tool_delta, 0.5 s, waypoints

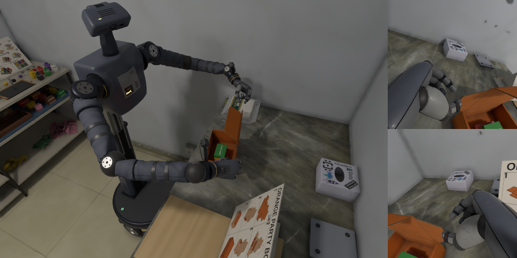R 131 734 624, 23 59 77, 97 -6 -24, 13, tips 15 27 124, 15 67 125, 7 43 74, -10 40 66, -21 39 60. L 241 749 1053, -22 49 -84, -97 0 26, 6, tips 16 -31 123, 16 -61 124, 6 -43 74, -10 -40 66, -21 -39 59. Base. Camera 1875, -2 67 74, 100 3 0

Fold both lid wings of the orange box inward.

R496509544503499505500t500500500i499500500m500500500r500500500l500500500 L502491540501498500506t499504501i499495501m500500500r500500500l500500501 B500500500
